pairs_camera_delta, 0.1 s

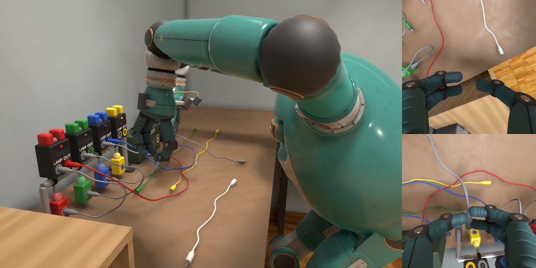R -90 8 940, -10 98 18, -19 16 -97, 3, tips 0 -11 130, 12 8 130, -12 10 131. L -99 50 645, -13 97 21, 64 24 -73, 19, tips 0 19 130, 12 -18 131, -12 -18 131. Base. Camera 414, 0 -96 -29

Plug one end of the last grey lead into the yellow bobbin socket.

R: position x=-49 y=+10 z=+12 rotation rx=-2.0 ry=+0.2 rz=+2.7 grip=-3 thumb thumb_x=+0 thumb_y=+18 thumb_z=-13 index index_x=+0 index_y=-12 index_z=-7 middle middle_x=+0 middle_y=-16 middle_z=-9 | L: position x=+0 y=+0 z=+0 thumb thumb_x=+0 thumb_y=+0 thumb_z=+0 index index_x=+0 index_y=+0 index_z=+0 middle middle_x=+0 middle_y=+0 middle_z=+0
